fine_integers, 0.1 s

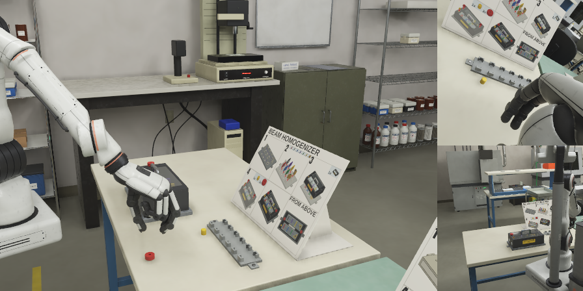R 357 -364 84, 1 0 -100, 82 -58 1, 36, tips 21 38 177, 34 95 178, 9 95 178, -14 57 93, -30 56 84. Camera -135 -1315 625, 58 76 -29, 80 -60 0
35680,-36427,8375,27843,14427,47,3584,2129,3806,17671,3370,9526,17814,903,9513,17781,-1390,5692,9337,-3000,5566,8422

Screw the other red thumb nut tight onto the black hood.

33491,-38728,6333,27394,15272,51,3577,2143,3798,17670,3372,9523,17816,907,9483,17816,-1397,5703,9357,-2957,5566,8418
